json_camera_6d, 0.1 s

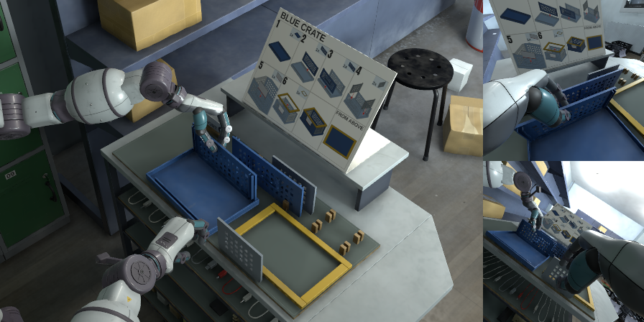R -121 200 1497, 29 32 90, 50 -85 14, 28, tips 21 34 153, 30 82 155, 6 82 155. L -70 -47 1808, 23 92 32, -84 36 -41, 4, tips 23 -45 153, 31 -70 152, 6 -68 152. Base. Camera 1361, 0 -71 -70
{"right": {"position": [-0.121, 0.200, 1.497], "rotation": [-0.817, -0.408, 0.407, 0.499, -0.855, 0.145], "gripper": 0.028, "thumb": [0.021, 0.034, 0.153], "index": [0.030, 0.082, 0.155], "middle": [0.006, 0.082, 0.155]}, "left": {"position": [-0.070, -0.047, 1.808], "rotation": [0.490, 0.172, -0.855, -0.840, 0.356, -0.409], "gripper": 0.004, "thumb": [0.023, -0.045, 0.153], "index": [0.031, -0.070, 0.152], "middle": [0.006, -0.068, 0.152]}, "base": [0.000, 0.000, 0.000]}

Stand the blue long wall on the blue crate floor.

{"right": {"position": [-0.121, 0.199, 1.497], "rotation": [-0.817, -0.408, 0.407, 0.498, -0.855, 0.144], "gripper": 0.027, "thumb": [0.022, 0.033, 0.154], "index": [0.030, 0.081, 0.155], "middle": [0.006, 0.082, 0.155]}, "left": {"position": [-0.070, -0.056, 1.799], "rotation": [0.490, 0.172, -0.855, -0.840, 0.356, -0.410], "gripper": 0.006, "thumb": [0.023, -0.044, 0.153], "index": [0.031, -0.072, 0.152], "middle": [0.005, -0.070, 0.152]}, "base": [0.000, 0.000, 0.000]}
